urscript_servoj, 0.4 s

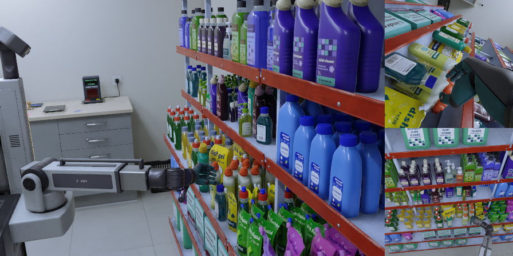R joints 27 92 87 73 -67 -160, 739 -143 184, 95 1 -31, 0 100 1, 40, tips 15 20 122, 21 75 123, 4 75 123, -12 76 119, -27 76 107. Torso joints 513. Base. Camera 328 -1575 832, 21 94 -27, 97 -23 -4
servoj([0.4685, 1.6095, 0.087, 1.2822, -1.1703, -2.7867])
rq_move(145)
set_thumb([0.015, 0.020, 0.122])
set_index([0.021, 0.075, 0.123])
set_middle([0.004, 0.075, 0.123])
set_ring([-0.012, 0.076, 0.119])
set_little([-0.027, 0.076, 0.107])
set_torso([0.513])
set_base([0.000, 0.000, 0.0000])

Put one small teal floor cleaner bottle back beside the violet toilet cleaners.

servoj([0.4606, 1.5489, 0.098, 1.3079, -1.1435, -2.8581])
rq_move(146)
set_index([0.021, 0.076, 0.123])
set_middle([0.004, 0.076, 0.123])
set_ring([-0.013, 0.077, 0.119])
